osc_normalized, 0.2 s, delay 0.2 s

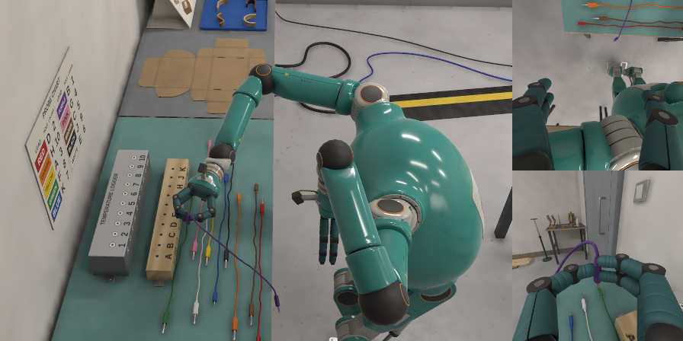R 566 169 246, 31 95 -8, 95 -31 5, 2, tips 0 -11 130, 12 8 131, -12 9 131. L 224 291 350, 0 0 -100, 0 -100 0, 126, tips 0 75 145, 12 -74 147, -12 -74 147. Base. Camera 348 1256 1449, 3 -73 -69, -100 -4 0

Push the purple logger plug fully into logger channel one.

[0.286, -0.172, -0.109, 0.030, 0.008, -0.225, 1.00, 0.000, 0.000, 0.000, 0.000, 0.000, 0.000, 0.000, 0.000, 0.000, 0.000, 0.000, 0.000, 0.000, 0.000, 0.000, -1.00, 0.000, 0.000, 0.000, 0.000, 0.000, 0.000, 0.000, 0.000, 0.000, 0.000, 0.000, 0.000]
